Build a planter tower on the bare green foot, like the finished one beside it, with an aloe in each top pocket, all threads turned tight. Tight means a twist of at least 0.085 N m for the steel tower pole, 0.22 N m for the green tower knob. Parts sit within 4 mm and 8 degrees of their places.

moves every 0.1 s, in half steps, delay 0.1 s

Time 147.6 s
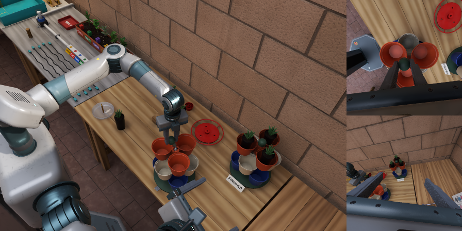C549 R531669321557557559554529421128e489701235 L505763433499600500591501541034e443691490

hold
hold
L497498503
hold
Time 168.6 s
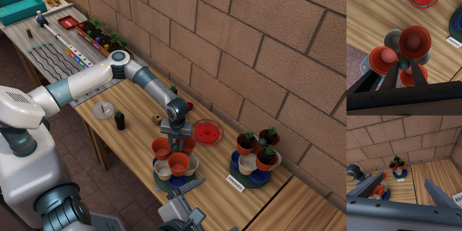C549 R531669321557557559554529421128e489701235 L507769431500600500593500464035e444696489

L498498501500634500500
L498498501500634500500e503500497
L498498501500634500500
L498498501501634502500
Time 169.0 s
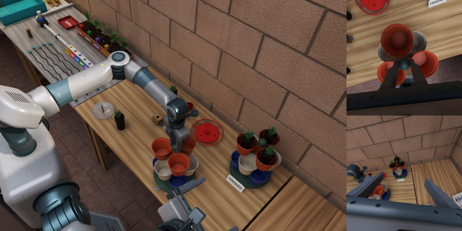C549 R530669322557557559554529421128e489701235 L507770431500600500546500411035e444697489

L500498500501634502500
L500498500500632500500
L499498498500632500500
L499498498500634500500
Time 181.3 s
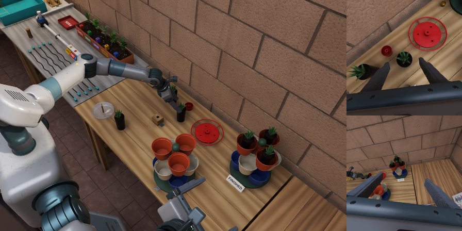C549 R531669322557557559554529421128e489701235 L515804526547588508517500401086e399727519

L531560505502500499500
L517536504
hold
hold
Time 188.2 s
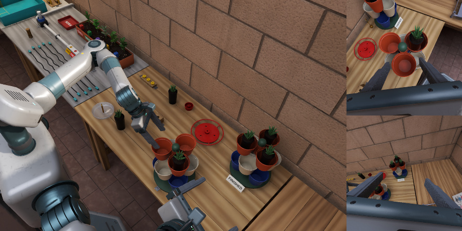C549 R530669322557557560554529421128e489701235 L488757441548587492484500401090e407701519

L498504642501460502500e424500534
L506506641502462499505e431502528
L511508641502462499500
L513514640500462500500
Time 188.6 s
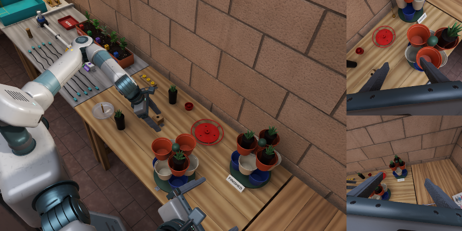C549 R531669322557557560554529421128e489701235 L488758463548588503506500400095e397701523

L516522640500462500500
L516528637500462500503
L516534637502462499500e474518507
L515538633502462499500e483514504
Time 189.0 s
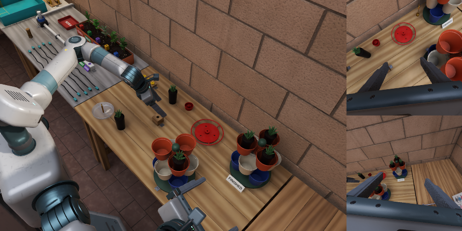C549 R531669322557557559554529421128e489701235 L491762491545588515532499405098e387705526

L515544633502464499500
L514550629502464499500
L515554627502464499500
L517558626502462499503
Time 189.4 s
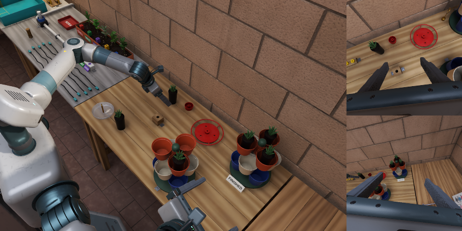C549 R531669322557557559554529421128e489701235 L494770512542588523550499413098e386707526

L517562623502462499500
L517562620503464500500
L516564619502464499500e538526486
L516562616502464499500e545526482
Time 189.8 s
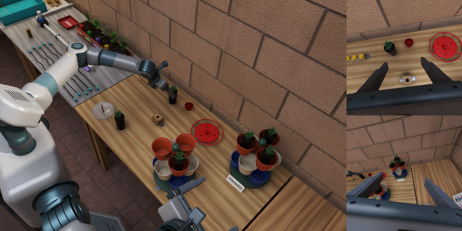C549 R531669322557557559554529421128e489701235 L497782537534588533571500429101e391714524

L513556603502468499500
L511544583502474499500
L506526550
hold
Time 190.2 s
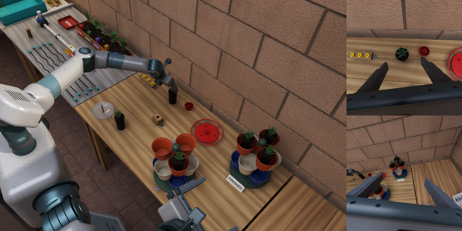C549 R531669322557557559554529421128e489701235 L500792555527588539583499444101e398718521

hold
hold
L500498500
hold
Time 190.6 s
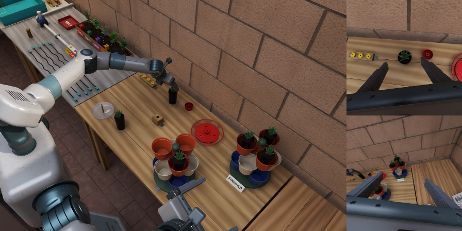C549 R530669322557557559554529421128e489701235 L500793556527588540583500445101e398718521

hold
hold
hold
hold
L499498498
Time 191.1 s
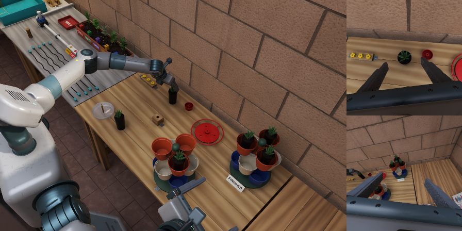C549 R531669322557557559554529421128e489701235 L500793556527588540583500445101e398718521

hold
L499498498
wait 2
L505524512
L511554522501498502490
L519578531
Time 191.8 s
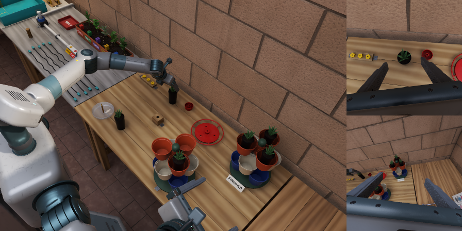C549 R530669322557557559554529421128e489701235 L501793557527587540583499445101e398719521

L522584534501500502491
L520574533502500499500
L514560528
L509534519
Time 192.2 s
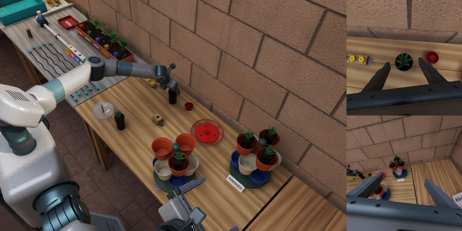C549 R531669322557557559554529421128e489701235 L505808562526588540583501445087e407727516

hold
hold
L496498501500500500468
hold
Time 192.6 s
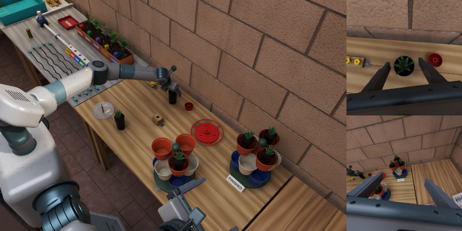C549 R531669322557557559554529421128e489701235 L506813565527587541584500445087e410730513

hold
hold
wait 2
L499466496500502500500
L501430492500506500500
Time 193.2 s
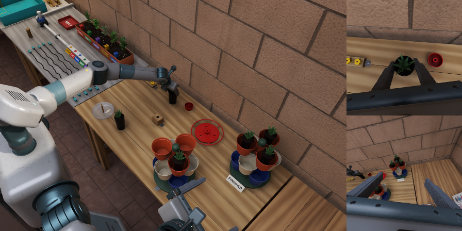C549 R531669322557557559554529421128e489701235 L506813565526588541584501445057e409729514

L503394482502512499500
L502382469499518498500
L506376461499522498500
L507376457500524500500e476434521
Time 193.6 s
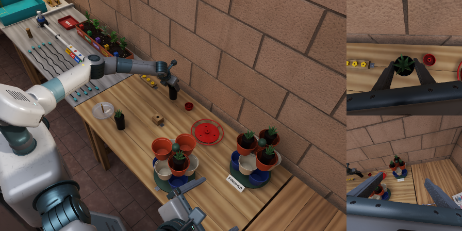C549 R531669322557557559554529421128e489701235 L507795561530587539579500439057e403719519

L510382444500526500500
L508388432498528501500
L509400416498530501500
L510412404500530500500
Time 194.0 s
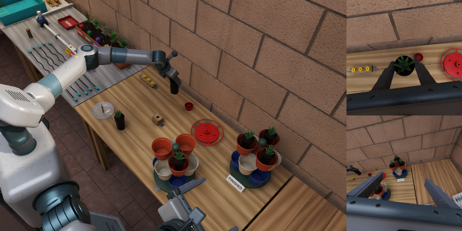C549 R531669322557557559554529421128e489701235 L509777553535587534570501428057e400711521

L510426393500530500500
L511436385500528500500
L510446380497528500500
L512452376497528500500
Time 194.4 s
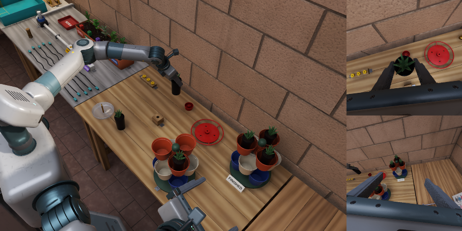C549 R530669322557557559554529421128e489701235 L511763534540587528555501417057e398705522

L510460375498528501500
L510466372500528500500e529480488
L509468370500526500500e531480487
L508470372500526500500e538484483
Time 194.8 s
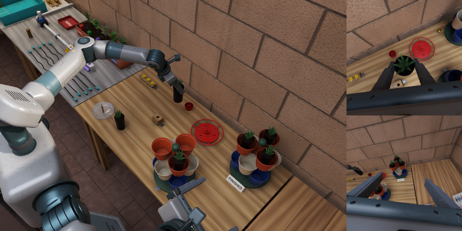C549 R531669322557557559554529421128e489701235 L514755509545587520538501408057e403700521

L508472372498526501500e540488482
L509472373497526500500e543488479
L511474372497526500500e547482475
L510478372500526500500e550488472
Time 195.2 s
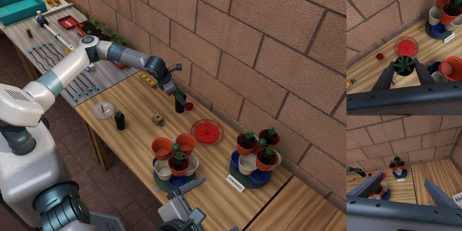C549 R531669322557557559554529421128e489701235 L516750486547587512523501403057e410697517

L511480369500526500500e556490467
L511484369500526500500e562496462
L512490370498526501500e564498458
L513498375497526500500e561500458
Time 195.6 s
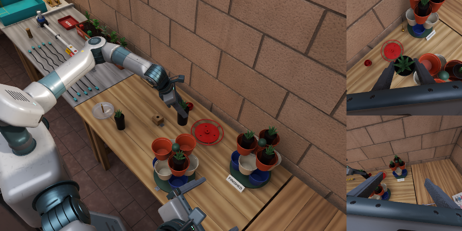C549 R531669321557557559554529421128e489701235 L518747462548588504507501400057e421696511

L513506390499524498500e554502458
L512508413499520498500
L505508448
hold
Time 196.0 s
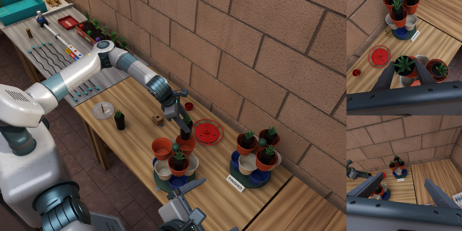C549 R531669321557557559554529421128e489701235 L521749444548588497493501400057e429696505

L496496495
hold
hold
hold
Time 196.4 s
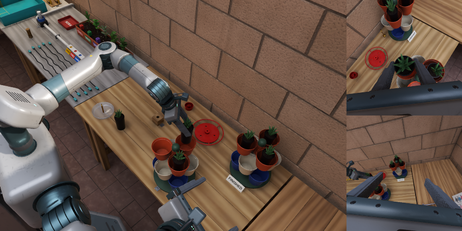C549 R531669322557557559554529421128e489701235 L522749442548588496492500400057e429696505

hold
hold
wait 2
L497528503
L497558503
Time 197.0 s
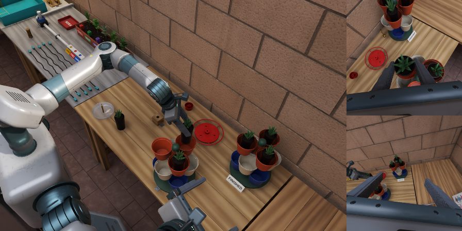C549 R531669322557557559554529421128e489701235 L522749442548588496492500400057e429696505

L497586503
L497592503
L496586501
L497568500
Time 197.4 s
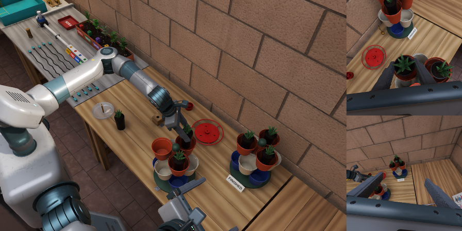C549 R531669322557557559554529421128e489701235 L522764443548588496492500400057e429707505

L497540500
L497516500
hold
hold
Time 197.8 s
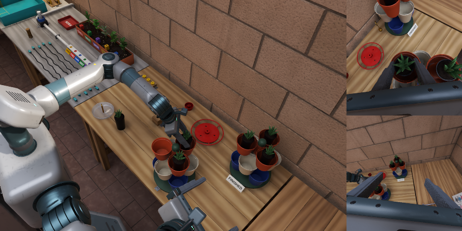C549 R531669322557557559554529421128e489701235 L522771442548587496492500400057e428711505

hold
L496500501500500500521
hold
hold
L497498500
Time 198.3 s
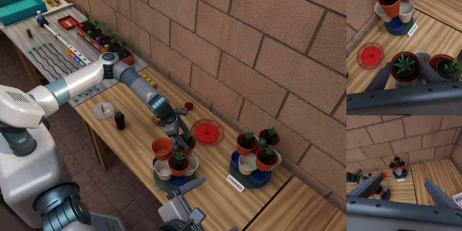C549 R531669322557557559554529421128e489701235 L522771443548587497492500400078e428711505

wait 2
L480468501e495478504
L459440504500500500503e483458517
L430426511500498500500
L405440522500494503503
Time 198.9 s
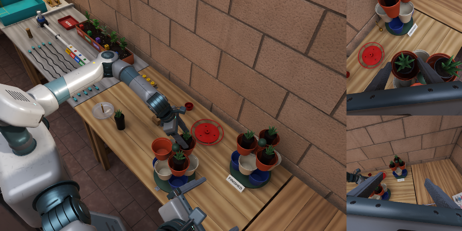C549 R531669322557557559554529421128e489701235 L519767443548587497493500400081e427708506

L390460538500492503500
L384486553501490504503
L386504567501488504500e405496556
L392514577500488506504e396500554
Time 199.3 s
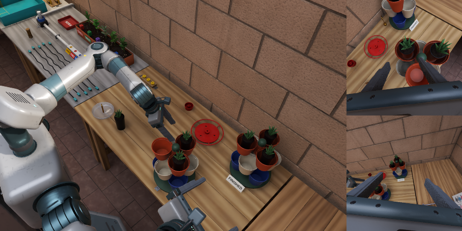C549 R530669321557557560554529421128e489701235 L501759448548588499497501400087e415703514

L396518585500488506500e386504551
L399522588500488506503e382508547
L402522588500488506500
L400526587500490506500
